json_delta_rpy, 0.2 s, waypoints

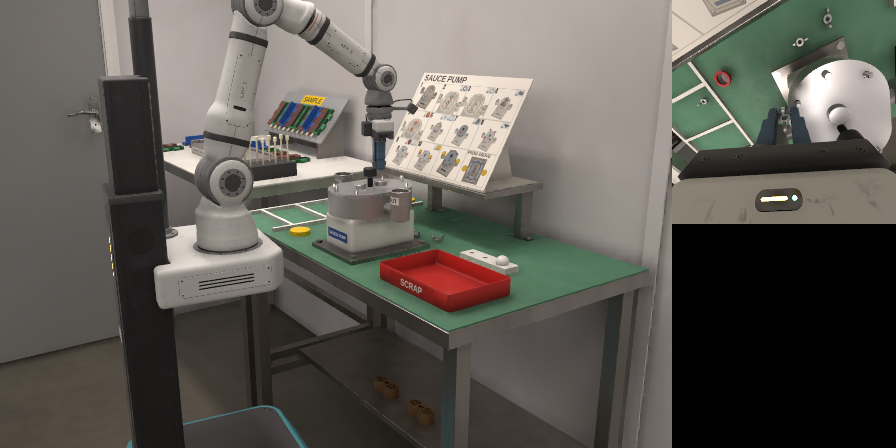R 489 46 197, 0 1 -100, -20 -98 -1, 17. Base. Camera -307 -1525 529, 38 89 -27, 92 -40 -2

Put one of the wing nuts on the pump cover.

{"arm": {"position": {"x": -0.6, "y": -21.5, "z": -8.0}, "rotation": {"roll": -0.4, "pitch": 0.1, "yaw": -0.2}, "grip": 0.09}, "base": {"forward": 0.1, "left": 0.0, "turn_left": 0.0}}
